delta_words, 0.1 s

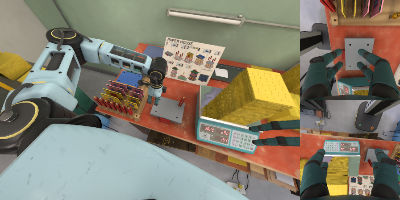R 360 290 39, 0 100 0, -98 0 22, 112, tips 19 -66 131, 19 66 131, -19 66 131, -19 -66 131. L 28 488 288, 0 100 1, 32 -1 95, 36, tips 19 26 131, 19 -26 131, -19 -26 131, -19 26 131. Base. Head 25 60. Camera 1485, 0 87 50, 100 0 0

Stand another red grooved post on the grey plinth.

R right 0 tipaway 0t500500500i500500500m500500500r500500500 L left 70 down 6 near 13 tipaway 0 open 1m500500500r500500500 B500500500
